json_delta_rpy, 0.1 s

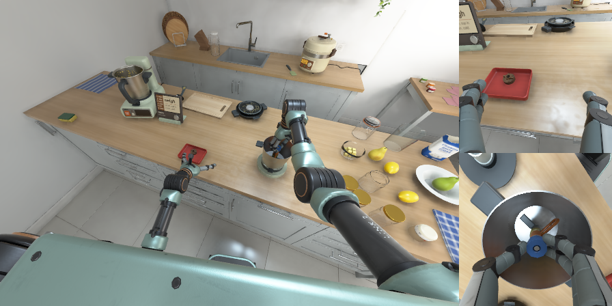R 658 -166 168, 0 0 -100, -59 81 0, 23, tips 0 -20 144, 12 19 146, -12 21 146. L 562 233 106, 85 -7 -53, -14 -98 -10, 126, tips 0 84 140, 12 -83 141, -12 -83 141. Base. Head 8 52. Camera 128 11 763, 61 9 -79, 14 -99 0

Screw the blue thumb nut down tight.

{"right": {"rotation": {"roll": 0.0, "pitch": 0.0, "yaw": -11.6}, "grip": 0.05}}
